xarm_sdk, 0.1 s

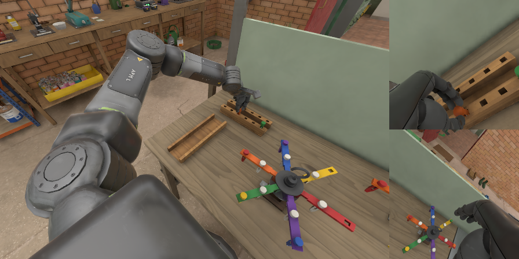R 416 -286 510, 0 0 -100, 100 0 0, 96, tips 15 -12 123, 21 106 124, 4 106 125, -13 107 122, -28 104 102. L 611 312 80, 0 0 -100, -100 -1 0, 14, tips 15 -29 124, 24 -57 126, 6 -60 125, -10 -40 66, -21 -39 60. Base. Head 45 48. Camera 60 56 586, 45 47 -76, 71 -71 -2
right.set_servo_cartesian([415.9, -285.8, 509.6, 179.9, 0.1, 89.9])
right.set_gripper_position(850)
right.move_thumb(15.0, -12.0, 123.1)
right.move_index(21.1, 105.6, 124.2)
right.move_middle(4.0, 106.3, 125.3)
right.move_ring(-12.5, 106.7, 121.6)
right.move_little(-28.1, 104.4, 102.2)
left.set_servo_cartesian([610.9, 311.6, 79.8, 179.9, 0.0, -89.6])
left.set_gripper_position(126)
left.move_thumb(14.6, -29.1, 124.3)
left.move_index(24.3, -57.0, 125.7)
left.move_middle(6.5, -59.6, 124.9)
left.move_ring(-9.9, -39.9, 65.8)
left.move_little(-21.2, -38.8, 59.7)
base.move(0.0, 0.0, 0.0)
head.move(45.0, 48.1)

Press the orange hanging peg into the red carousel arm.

right.set_servo_cartesian([415.7, -285.6, 509.7, 179.9, 0.1, 89.9])
left.set_servo_cartesian([611.2, 311.0, 105.5, 179.9, 0.0, -89.6])
left.set_gripper_position(0)
left.move_thumb(15.6, -39.1, 122.3)
left.move_index(23.3, -56.0, 124.7)
left.move_middle(6.5, -54.6, 123.9)
left.move_ring(-9.9, -39.9, 62.8)
left.move_little(-21.2, -38.8, 57.6)
head.move(44.9, 48.0)
